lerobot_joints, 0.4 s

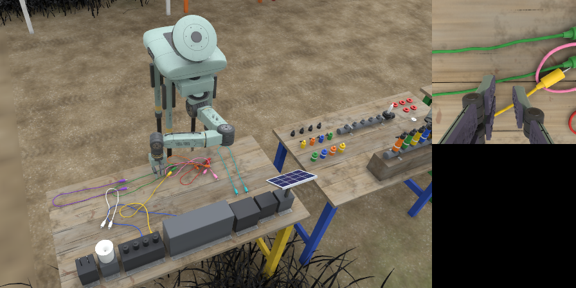R joints -8 102 83 112 -104 -92 75, 516 -344 871, 0 0 -100, 1 100 0, 20. Torso joints 599. Base. Camera 1765 -690 2399, -62 34 -71, 41 91 7
{"j1.pos": -7.7, "j2.pos": 102.3, "j3.pos": 83.1, "j4.pos": 112.1, "j5.pos": -104.0, "j6.pos": -91.6, "j7.pos": 75.4, "grip.pos": 16, "t1.pos": 598.5, "forward.pos": 0.0, "left.pos": 0.0, "turn_left.pos": 0.0}

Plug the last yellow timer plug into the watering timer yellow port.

{"j1.pos": -7.6, "j2.pos": 100.0, "j3.pos": 86.3, "j4.pos": 113.7, "j5.pos": -100.4, "j6.pos": -89.4, "j7.pos": 82.4, "grip.pos": 17, "t1.pos": 598.6, "forward.pos": 0.0, "left.pos": -0.1, "turn_left.pos": 0.0}
